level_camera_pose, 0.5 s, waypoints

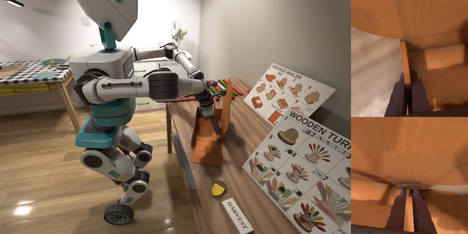R 217 540 677, 41 91 -8, -19 0 -98, 13. L 214 565 860, 38 92 -7, -19 1 -98, 9. Base. Camera 585, 0 56 83, 100 0 0
R554635419541591492481500402013 L554641465538592493481501402009 B500500500

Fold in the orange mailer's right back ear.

R554635419542591492482500402014 L553644465537593493481500402007
